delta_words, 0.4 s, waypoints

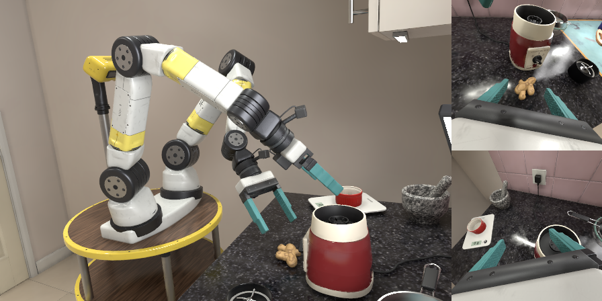R 219 285 809, 68 73 11, 15 0 -99, 110. L 108 415 871, 39 72 -57, -83 0 -56, 91. Camera 506, -2 23 97, 100 8 0

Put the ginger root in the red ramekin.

R away 1 open 1 L right 12 down 61 near 19
